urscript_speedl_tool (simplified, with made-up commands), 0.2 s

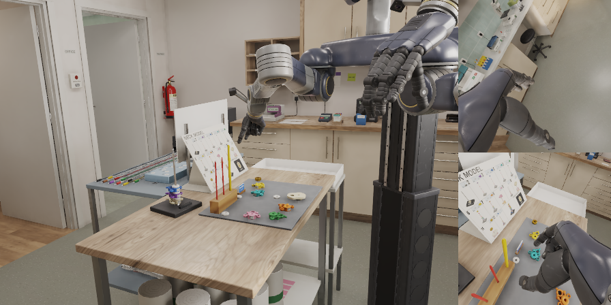R 46 273 1413, -40 90 16, 38 0 93, 40, tips 15 9 125, 15 85 126, 6 44 74, -10 40 66, -21 39 60. L 260 66 576, 0 100 0, 92 0 40, 96, tips 15 12 123, 21 -106 124, 4 -106 125, -13 -107 122, -28 -104 102. Base. Camera 565, -1 23 97, 100 4 0

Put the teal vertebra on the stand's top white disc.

right: speedl(in_tool([-0.163, 0.167, 0.155, -0.56, 0.18, 1.07]), a=5)
right: rq_move(147)
right: set_thumb([0.000, 0.000, 0.000])
right: set_index([0.000, 0.000, 0.000])
right: set_middle([0.000, 0.000, 0.000])
right: set_ring([0.000, 0.000, 0.000])
right: set_little([0.000, 0.000, 0.000])
left: speedl(in_tool([0.000, 0.000, 0.000, 0.00, 0.00, 0.00]), a=5)
left: rq_move(0)
left: set_thumb([0.000, 0.000, 0.000])
left: set_index([0.000, 0.000, 0.000])
left: set_middle([0.000, 0.000, 0.000])
left: set_ring([0.000, 0.000, 0.000])
left: set_little([0.000, 0.000, 0.000])
set_base([0.000, 0.000, 0.00])
